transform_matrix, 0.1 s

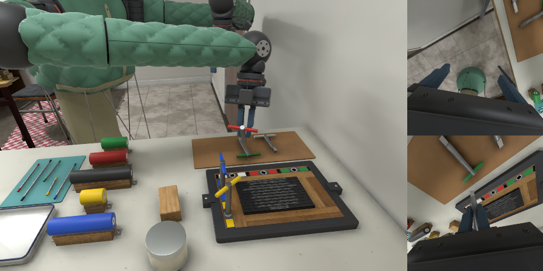R 886 -168 96, 8 -31 -95, 97 26 0, 12. L 672 90 185, 0 0 -100, 0 -100 0, 110. Camera 1120 -696 432, -49 71 -52, 83 55 -4
right matrix: -0.244 0.966 0.083 0.886 0.914 0.258 -0.312 -0.168 -0.323 0.000 -0.946 0.096; gripper: 0.012
left matrix: 1.000 0.000 -0.002 0.672 0.000 -1.000 0.002 0.090 -0.002 -0.002 -1.000 0.185; gripper: 0.110

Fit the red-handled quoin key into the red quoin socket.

right matrix: -0.198 0.975 0.104 0.917 0.857 0.224 -0.465 -0.170 -0.476 -0.003 -0.879 0.096; gripper: 0.000
left matrix: 1.000 0.000 -0.001 0.672 0.000 -1.000 0.001 0.090 -0.001 -0.001 -1.000 0.185
